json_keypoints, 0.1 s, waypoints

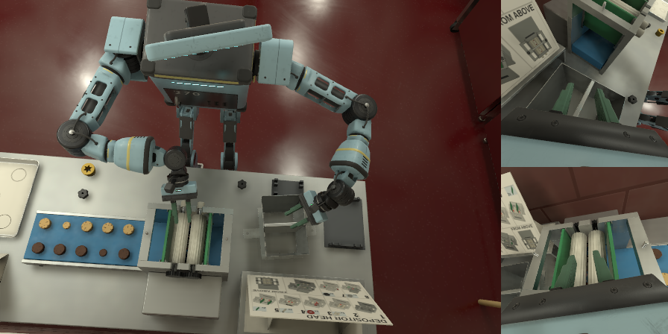R 551 -16 288, 79 16 -60, 17 -99 -4, 32. L 507 358 227, 30 -67 -68, -91 -42 1, 40. Base. Camera 887 139 1506, -41 4 -91, -6 100 7
{"right": {"points": [457.1, -34.9, 360.0, 547.1, 9.3, 289.2, 555.7, -41.5, 287.1]}, "left": {"points": [471.6, 438.4, 309.2, 479.8, 345.7, 227.8, 534.4, 370.7, 227.0]}, "base": [0.0, 0.0, 0.000]}

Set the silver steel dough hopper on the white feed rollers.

{"right": {"points": [451.1, -106.6, 375.1, 541.2, -60.3, 305.7, 551.4, -110.8, 304.5]}, "left": {"points": [478.6, 481.8, 269.3, 466.9, 387.0, 190.7, 525.6, 399.7, 189.6]}, "base": [-0.2, 0.0, 0.000]}
